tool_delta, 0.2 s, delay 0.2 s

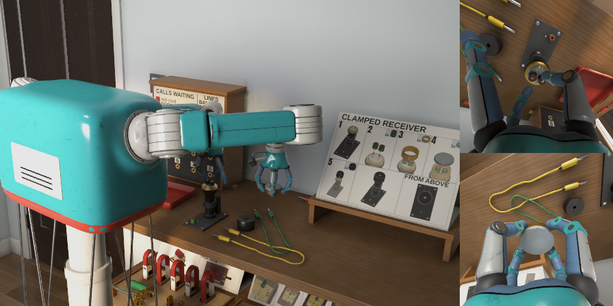R 141 623 1518, -1 100 1, 16 -1 99, 42, tips 0 -27 123, 29 0 123, 0 28 123, -27 0 123. L -55 641 1676, -1 100 0, -83 -1 -55, 25, tips 0 20 122, 94 0 111, 0 -18 122, -94 0 111. Base. Camera 800, 0 32 95, 100 -1 0

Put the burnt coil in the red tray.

R500500500500500500485t500512496i484500494m500484494r516500494 L506497506501500500504t500501501i504500496m500497502r496500496 B500500500
